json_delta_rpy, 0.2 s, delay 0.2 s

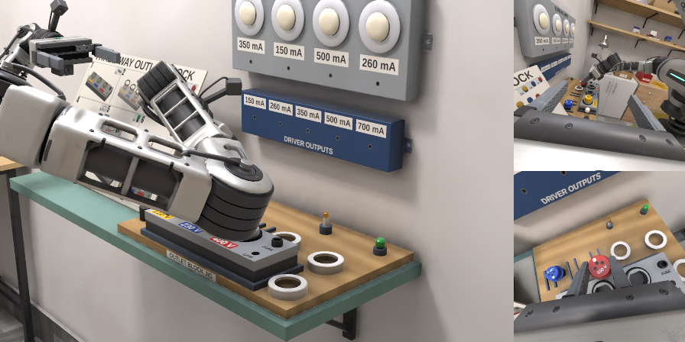R 472 -146 135, 62 -9 -78, -14 -99 0, 36. L 386 207 292, 8 -99 -7, -100 -8 1, 110. Camera -225 -1053 506, 60 74 -30, 78 -63 0

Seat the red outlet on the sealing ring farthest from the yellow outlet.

{"right": {"position": {"x": -10.9, "y": -16.1, "z": -4.6}, "rotation": {"roll": 0.2, "pitch": -0.5, "yaw": -4.3}, "grip": 0.23}}
